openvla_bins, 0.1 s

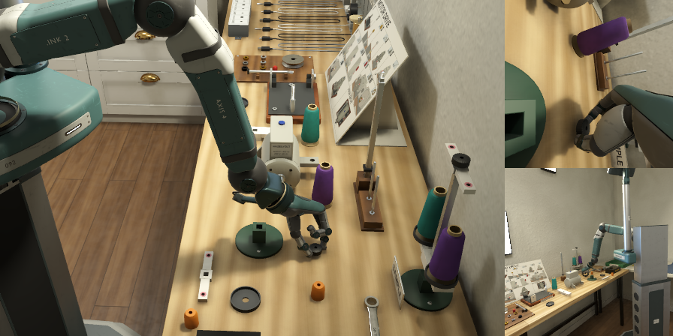R 131 168 1163, 26 94 22, 83 -33 45, 11, tips 15 29 124, 15 67 125, 6 44 71. Base. Camera 848, 0 -80 -60

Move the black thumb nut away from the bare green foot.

128 125 126 128 128 128 0 128 128 128 128 128 128 128 128 128 128 128 128
